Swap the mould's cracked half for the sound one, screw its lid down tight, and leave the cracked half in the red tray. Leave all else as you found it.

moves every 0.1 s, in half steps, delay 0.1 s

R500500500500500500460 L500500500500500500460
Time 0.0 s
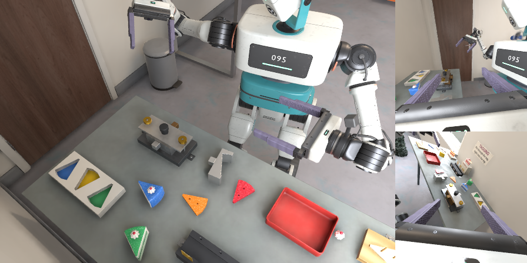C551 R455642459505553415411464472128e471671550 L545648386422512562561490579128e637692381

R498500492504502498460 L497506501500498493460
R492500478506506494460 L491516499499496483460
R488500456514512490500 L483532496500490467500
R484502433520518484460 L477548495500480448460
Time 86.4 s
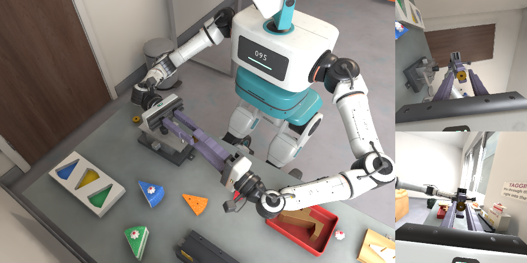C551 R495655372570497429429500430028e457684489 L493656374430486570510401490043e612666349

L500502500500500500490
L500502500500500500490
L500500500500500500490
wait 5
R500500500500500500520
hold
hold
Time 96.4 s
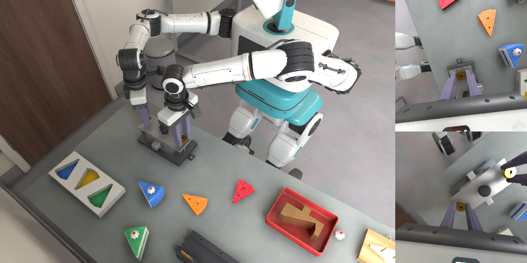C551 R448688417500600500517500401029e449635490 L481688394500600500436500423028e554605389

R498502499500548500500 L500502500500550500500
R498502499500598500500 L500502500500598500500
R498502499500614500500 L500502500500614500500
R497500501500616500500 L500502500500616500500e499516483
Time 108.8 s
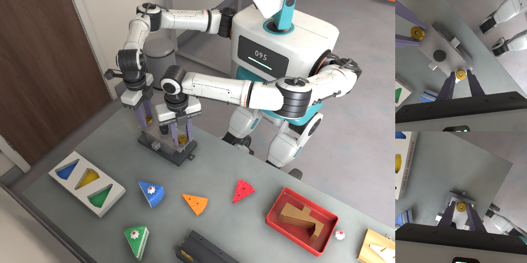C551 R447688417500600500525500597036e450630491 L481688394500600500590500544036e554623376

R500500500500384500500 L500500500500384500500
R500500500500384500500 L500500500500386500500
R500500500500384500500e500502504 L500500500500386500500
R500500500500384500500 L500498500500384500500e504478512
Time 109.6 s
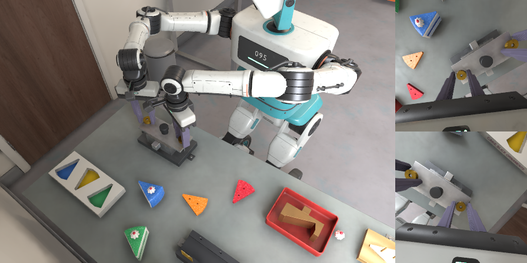C551 R447688417500600500400500505036e449633491 L481688394500600500439500579036e555615380

R500500500500384500500 L500500500500386500500
R500500500500384500500 L499500502500384500500e501476520
R500500500500386500500 L500500500500384500500
R500500500500386500500 L500500500500386500500
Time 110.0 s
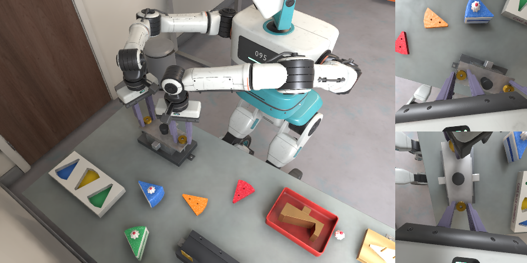C551 R448688417500600500434500425036e449635491 L481688394500600500400500503036e555611383

R500502500500384500500e500500500 L500500500500386500500
R500500500500390500464 L500500500500392500464
R500498500500428500500 L500500500500428500500
R500502500500468500500 L500500500501468498500
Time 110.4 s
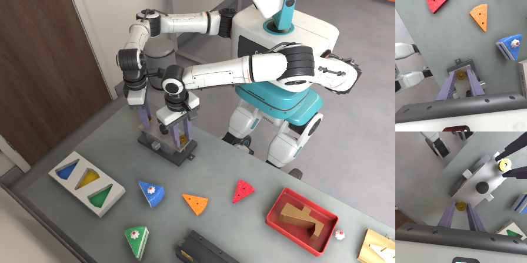C551 R448688417500600500509500400036e449636490 L481688394499600500429499429036e555606388

R500502500500490500500 L500500500501488498500
hold
hold
R500500500500550500500 L501500498500550500500
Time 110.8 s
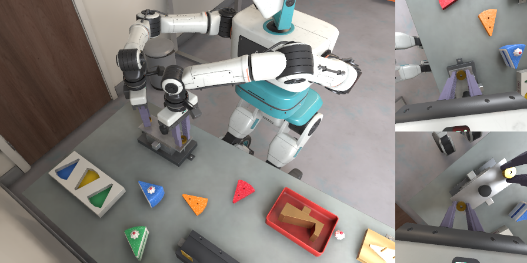C551 R448688417500600500517500401029e449636490 L481688394500600500436500423029e554606389

R500500500500598500500 L500500500500600500500
R500502500500614500500 L500500500500614500500
R500502500500614500500 L500500500500614500500
R500502500500616500500 L500500500500616500500
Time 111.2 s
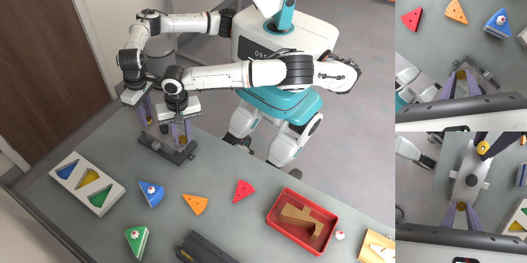C551 R448688417500600500450500414029e449636491 L481688394500600500402500483029e554609385

R498502499500616500500e502488501 L500500500500616500500e501514487
R498502499500616500500 L500500500500616500500
R498502499500616500500 L501500498500616500500
R498502499500616500500 L501500498500616500500
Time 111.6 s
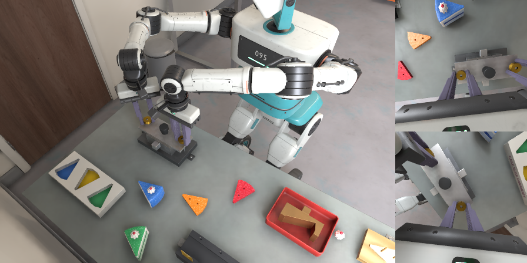C551 R448688417500600500401500484029e449634491 L481688394500600500425500566029e554613382

R498502499500616500500 L501500498500614500500
R498502499500616500500 L501500498500614500500
R497502498500616500500 L501500498500616500500
R497502498500616500500e503488499 L501500498500616500500e500512493
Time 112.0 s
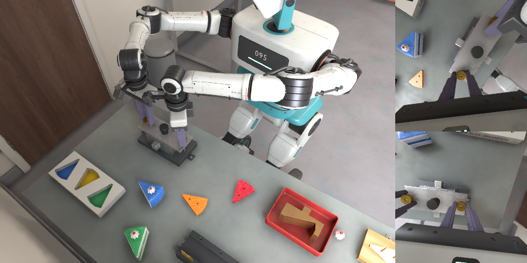C551 R448688417500600500425500566029e449633491 L481689394500600500503500600029e554618378

R496502500500616500500 L501500498500616500500
R496502500500616500500 L501500498500616500500
R496502500500616500500 L501500498500616500500
R496502500500616500500 L501500498500614500500
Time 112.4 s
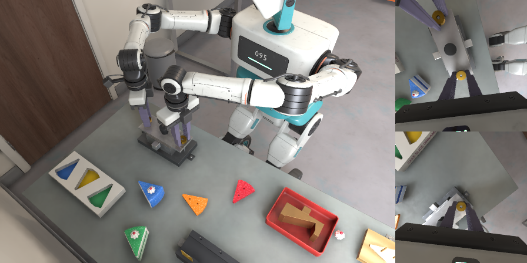C551 R448688417500600500504500600029e450631491 L481689394500600500580500561029e554621377

R496502500502616501500 L501500498500614500500
R497502501502616501500 L501500498500616500500
R497502501502610501510e503486502 L501500498500608500510e499506497
R497502501502574501507 L501500498500572500507
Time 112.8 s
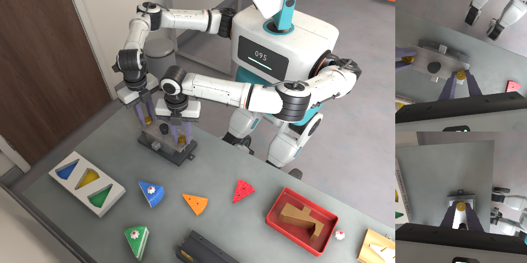C551 R448688416500600500580500561029e450629491 L481689394500600501597500478029e553625375

R497502501502526501500 L501500498500526500500
R497500501500462500500 L501500498500462500500
R500498500500408500500 L500500500500408500500
R500500500500388500500 L499500502500388500500
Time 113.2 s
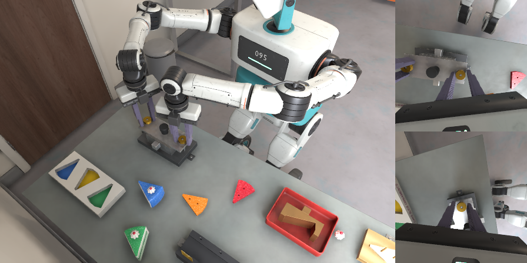C551 R447688417500600500579500561036e450628491 L481689394500600500598500479036e554625375

R500500500500384500500 L499500502500386500500
R500500500500384500500 L500500500500384500500
R500500500500384500500 L500500500500384500500e502480508
R500500500500384500500 L500500500500384500500
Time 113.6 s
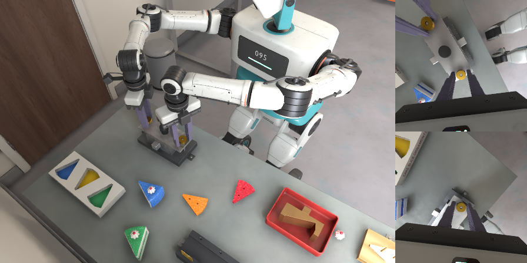C551 R447689417500600500503500600036e450631491 L481689394500600500578500562036e554622376

R500500500500384500500 L499500502500384500500
R500500500500384500500 L500500500500384500500
R500500500500384500500e500502504 L500500500500384500500
R500500500500386500500 L500500500500386500500
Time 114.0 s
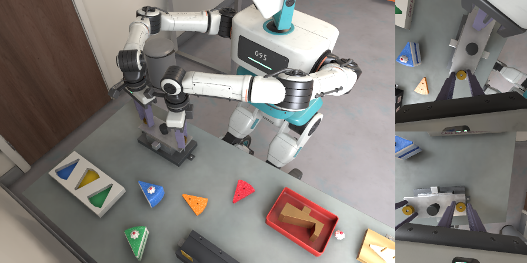C551 R447689417500600500424500565036e449633491 L481689394500600500501500600036e554618378

R500500500500386500500 L499500502500386500500e500478514
R500500500498384499500 L500500500500384500500
R500500500500384500500 L500500500500384500500
R500500500500384500500 L500500500500386500500
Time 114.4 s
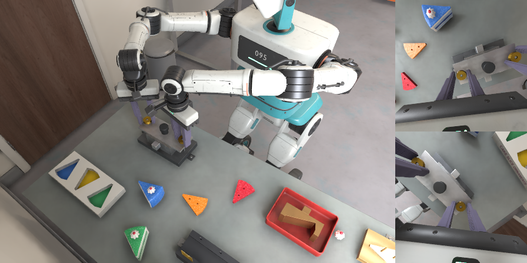C551 R447688417500600500402500482036e449634491 L481689394500600500423500564036e555614380

R500500500500384500500 L500498500500386500500
R499500502500386500500 L500500500500384500500
R500500500500386500500 L500500500500384500500e499478523
R500500500500384500500 L502500501501384498500
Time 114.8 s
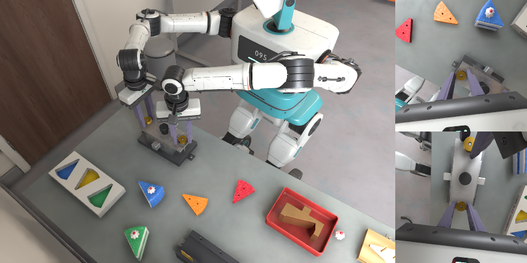C551 R447688417500600500451499413036e449635491 L481689394500600500402500481036e555610383

R500500500500392500464e500498496 L500498500500392500464
R500500500500428500500 L500500500500428500500
R501500498500474500500 L500500500500476500500
R500500500500538500500 L500500500500540500500
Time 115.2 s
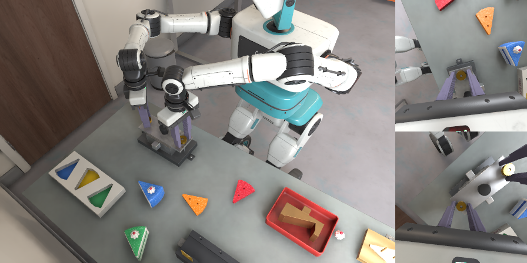C551 R447688417500600499514499401036e449636491 L481689394500600500433500425036e554606388

R500500500500592500500 L500500500500590500500
R500500500500612500500 L500500500500612500500
R500500500500614500500 L500500500500616500500
R500500500500616500500 L500500500500616500500
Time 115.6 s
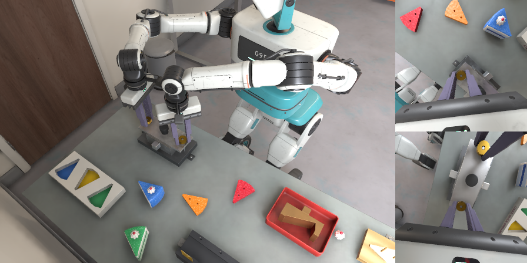C551 R447688417500600500450500413028e449636491 L481689394500600500401500483028e554609385

R500500500500616500500 L500500500500616500500
R498500499500616500500e503488499 L502500501500616500500e500514488
R499500497500616500500 L502500501500614500500
R498500499500616500500 L502500501501614498500
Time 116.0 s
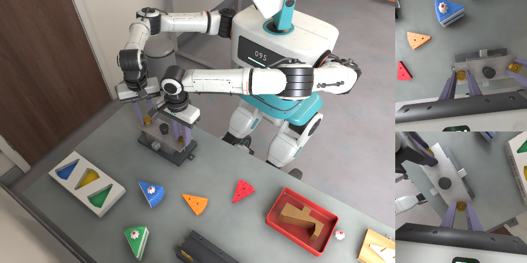C551 R448689417500600500401500484028e449634491 L480689394499600500425500566028e554613381

R498500499500616500500 L503500499501616498500
R497500498499616502500 L503500499500616500500
R497500498499616502500 L503500499500616500500
R497500498499616502500 L503500499500616500500
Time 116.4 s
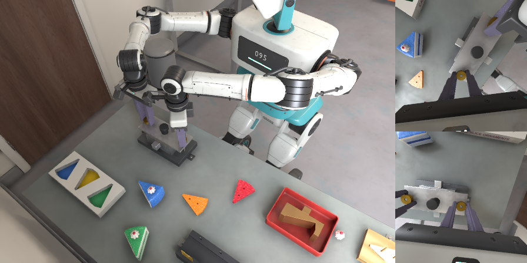C551 R448689417500600500425500566028e449633491 L480689394499600500503500600028e554618378

R496500500499616502500e503486502 L503500499498616499500e500510493
R496500500499616502500 L504500498498616499500
R496500500502616501500 L502500497499616497500
R496500500502616501500 L502500497499614497500
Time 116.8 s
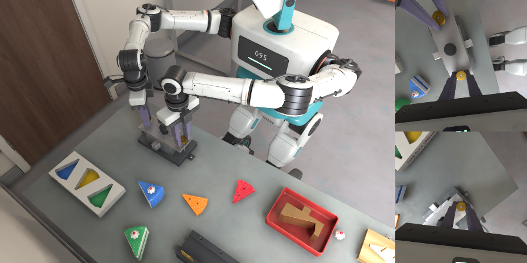C551 R448689417501600500504500600028e450631491 L481689394499600500580501560028e554621376

R496500500501616503500 L502500497500614500500
R497500501502616501500 L502500497500616500500
R496500502502610501500 L502500497498608499500e498506499
R496500502500574500500 L501500498498572499500
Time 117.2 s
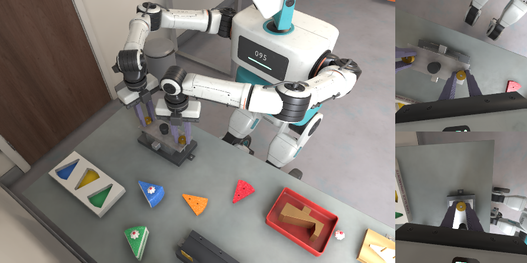C551 R448689416500600500579500561028e450629491 L481689394500600500597500477028e554625375

R496500502500534500500 L501500498498532499500
L501500498500510500500
R497500501502502501500
hold
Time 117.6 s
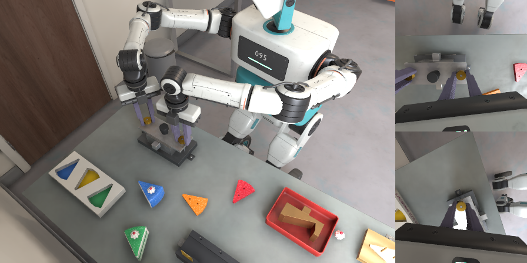C551 R448689416500600500592500539028e450629492 L481689394500600500589500454028e553626375

hold
R496500502500500500510 L501500498498500499510
R496500502500500500508 L501500498498500499508
hold
hold
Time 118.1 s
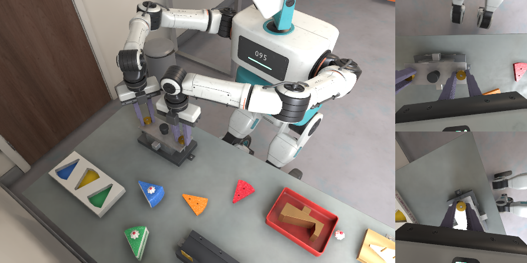C551 R448689416501600500592500539028e450629491 L481689394500600500589500454028e553625375

hold
hold
hold
hold
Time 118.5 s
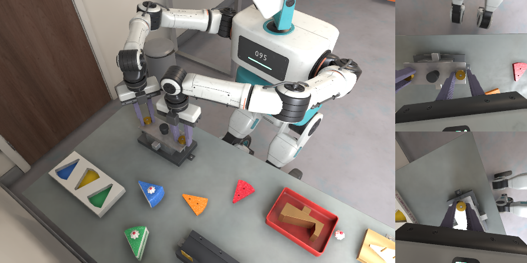C551 R448689416500600500592500538032e450629491 L481689394500600500589500454036e553625375

R502500501500472500500 L500500500500474500500
R502500501500426500500 L500500500500426500500
R500502500500394500500e499502497 L500500500500394500500
R498500499500386500500 L500502500500386500500
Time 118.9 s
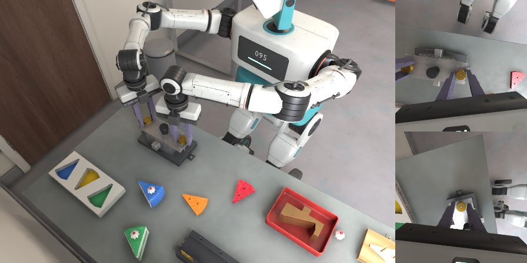C551 R448689417500600500579500561036e450629492 L481689394500600500598500479036e553625375

R501500498499384502500 L500500500502384501500
R500500500499384502500 L500500500500384500500
R500500500500384500500 L500500500500384500500e503478509
R500500500500384500500 L499500502500384500500
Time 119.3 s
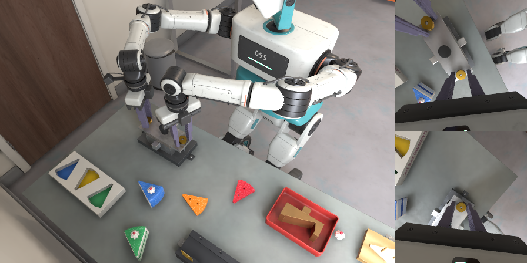C551 R448689417500600500503500600036e450631491 L481689394500600500578500562036e554622376

R500500500500384500500 L500498500500386500500
R500500500500386500500 L500500500500386500500
R500500500500386500500 L500500500500384500500
R500500500500384500500 L500500500500384500500
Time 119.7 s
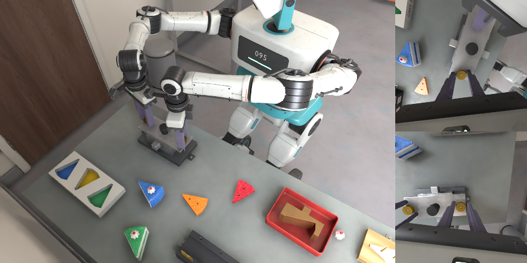C551 R447689417500600500424500565036e449633491 L481689394500600500501500600036e554618378

R500500500500384500500e500500500 L500500500500386500500
R500500500500384500500 L500500500500386500500
R500500500500384500500 L500500500500384500500
R500502500500384500500 L500500500500384500500e499476521
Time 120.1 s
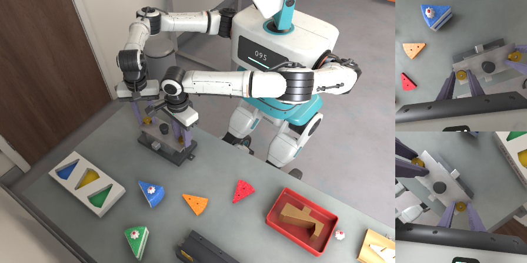C551 R447689417500600500402500482036e449634491 L481689394500600500423500564036e555615380

R500500500500386500500 L500500500500384500500
R500498500500386500500 L500498500500384500500
R500500500500384500500 L500500500501386498500
R500502500500384500500 L500500500500386500500
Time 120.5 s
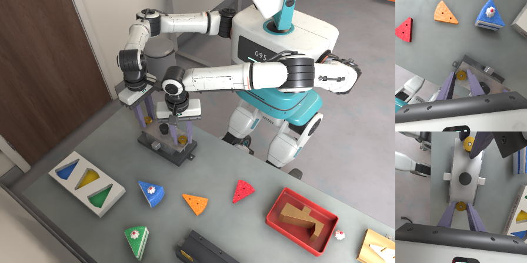C551 R447689417500600500451500413036e449636491 L481689394500600500402500481036e555610384

R500500500500408500464 L500500500500408500464
R500498500500450500500 L500498500500450500500
R500500500500506500500 L500500500500506500500
R500502500500568500500e501490498 L500502500500568500500
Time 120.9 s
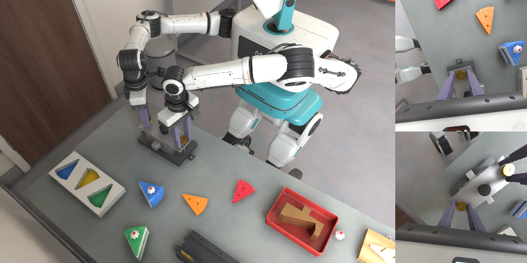C551 R448689417500600499515499401036e449637490 L481689394499600500434500425036e555607387

R500500500500604500500 L500502500500604500500
R500500500500614500500 L500502500500614500500
R500500500500616500500 L500502500500616500500
R498500499500616500500 L500502500500616500500
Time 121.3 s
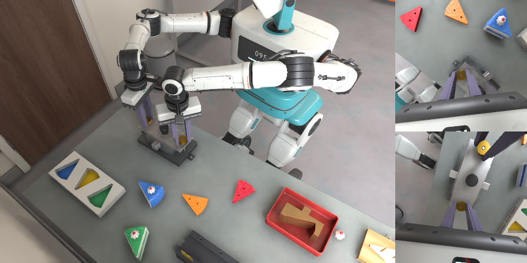C551 R448689417500600500450500413029e449635491 L481689394500600500402500482029e555610384

R498500499500616500500 L500502500500616500500e500514488
R498500499500616500500 L502502501500616500500
R498500499500616500500 L502502501500616500500
R498500499500616500500e503486499 L503502499500616500500
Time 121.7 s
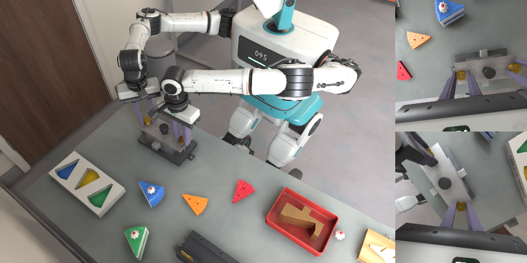C551 R448689417500600500401500484029e449634491 L481689394500600500424500565029e554614381

R498500499500616500500 L503502499500616500500
R497500498500616500500 L503502499500616500500
R497500498500616500500 L503502499501616498500
R497500498500616500500 L503502499499614497500
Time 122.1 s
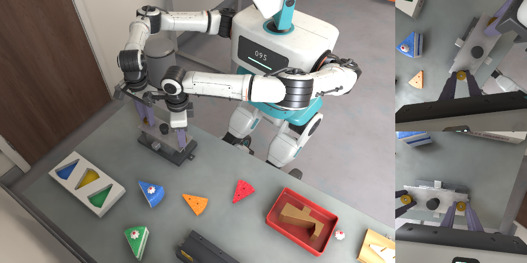C551 R448689417500600500425500566029e449632491 L480689394499600500503500600028e554619378

R496500500499616502500 L504502498498614499500
R496500500499616502500 L502502497500616500500e499510494
R497500501500618500500 L501502498500618500500
R500502500500618500500 L500502500500618500500
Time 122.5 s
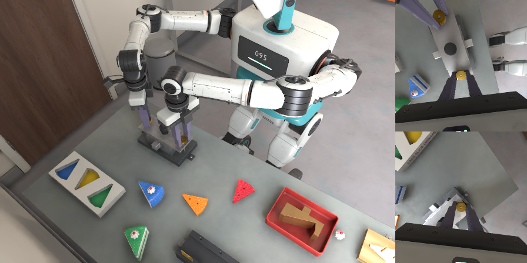C551 R447689417500600500503500600029e450631491 L481689394500600500579500562028e554622376

R500502500500620500500e503486499 L499502502500620500500
R501500498500618500500 L502502501500618500500
R501500498500594500510 L500500500500594500506
R498500499500554500506 L502500501498554499500
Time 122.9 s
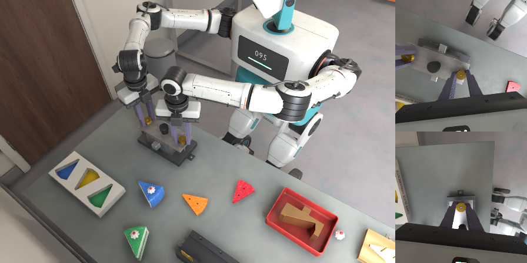C551 R448689417500600500579500561030e450629491 L481689394499600500598501478030e554625375

R498500499500496500500 L502500501498496499500
R500500500500432500500 L502500501501434498500
R502500501500394500500 L500500500500396500500
R500500500500384500500 L500500500500384500500e504482505
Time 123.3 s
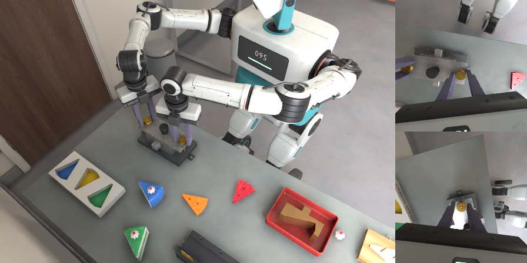C551 R448689417500600500579500562036e450629491 L481689394500600500598500480036e553625375

R500500500500384500500 L500500500500384500500
R500500500500384500500 L498500499500384500500
R500500500500382500500 L500500500500382500500
R500502500500382500500e500502500 L500500500500382500500
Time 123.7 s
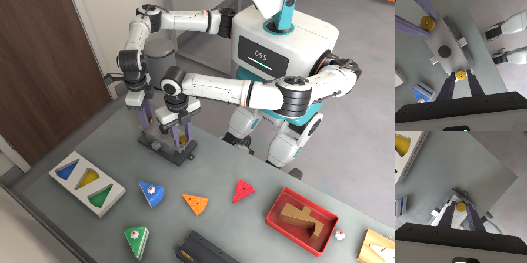C551 R448689417500600500501500600036e450631491 L481689394500600500577500563036e554622376

R500500500500384500500 L500500500500384500500e503480509
R500498500500384500500 L500500500500384500500
R500500500500382500500 L500498500500382500500
R500502500500382500500 L500500500500382500500
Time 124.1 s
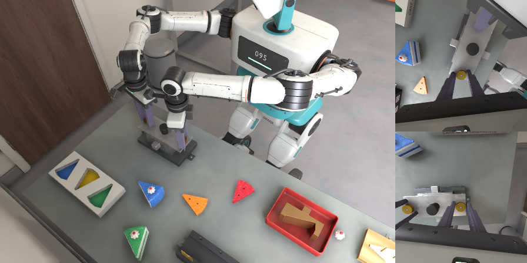C551 R447689417500600500423500563036e449632491 L481689394500600500499500600036e554618378

R500500500500384500500 L500500500500384500500
R500500500500384500500 L500500500500384500500
R500500500500382500500 L500500500500384500500e501476517
R500500500500382500500 L500500500500382500500
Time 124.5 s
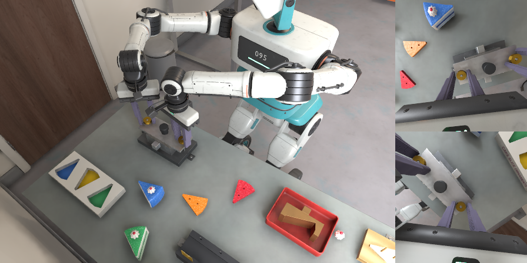C551 R448689417500600500402500479036e449635491 L481689394500600500421500561036e555615380

R500500500500406500464 L499498502500406500464
R500500500500450500500 L500500500500450500500
R500500500500480500500 L501500498500480500500
hold
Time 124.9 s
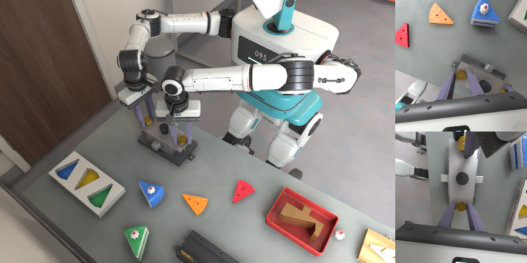C551 R448689417500600500436499423036e449636491 L481689394500600500400500499030e555611383

hold
hold
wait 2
R498500499500550500500 L500500500498550499500
R498500499500602500500e502490501 L500500500498600499500
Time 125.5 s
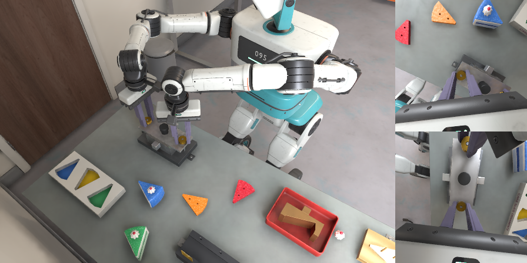C551 R448689417500600500439500421028e449636491 L481689394499600500400499496028e555611383

R498500499500620500500 L502500501500618500500
R498500499500620500500 L501500498500618500500
R498500499500622500500 L501502498500622500500
R498500499499622502500 L501502498500620500500
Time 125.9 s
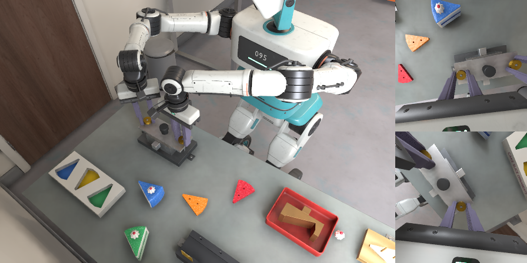C551 R448689417500600500401500489030e449634491 L481689394500600500428500570030e554615380

R498500499499620502500 L501502498500620500500e499514490
R497500501500620500500 L501500498500620500500
R497500501500620500500e503484499 L501500498500618500500
R497500501502620501500 L501500498500620500500
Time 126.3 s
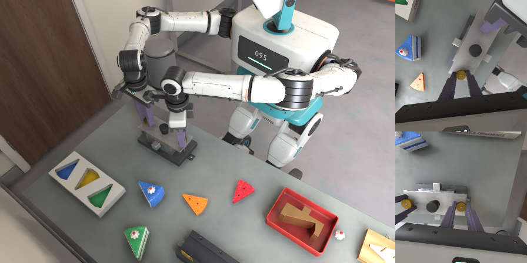C551 R448689417500600500430500572030e449633491 L481689394500600500510500599030e554619378

R499500502502620501500 L498500499500618500500
R500500500500620500500 L497502501500620500500
R500500500500620500500 L500502500500620500500
R500500500500618500500 L500500500500620500500
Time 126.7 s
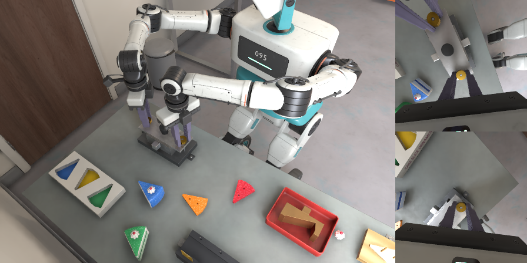C551 R447689417500600500514500599029e450631491 L481689394500600500584500554029e554623376

R501500498500620500500 L500500500500620500500e499508497
R501500498500612500500 L502500501500612500500
R498500499500576500500 L502500501500576500500
R498500499500536500500 L502502501500534500500
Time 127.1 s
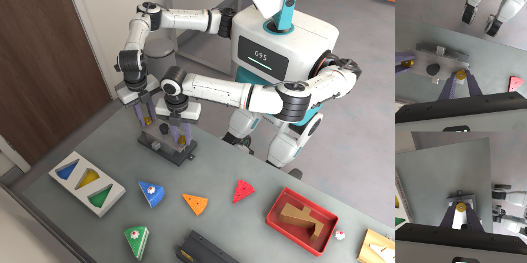C551 R448689417500600500584500554030e450629491 L481689394499600500595501469029e554625375

R498500499500514500500 L502502501498514499500
hold
L503500499501504498500
hold
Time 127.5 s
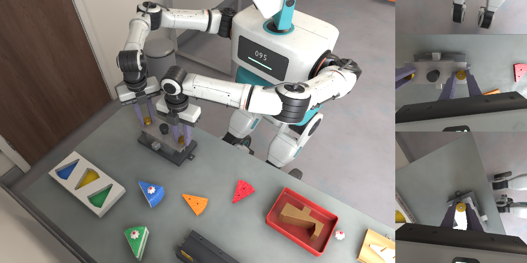C551 R448689417500600500592500539028e450629491 L481689394499600500590500456028e553626375

hold
R498500499500520500500 L503500499500524500500
R498500499500538500500 L503500499500542500500
R499500497499530502500 L503500499498532499500
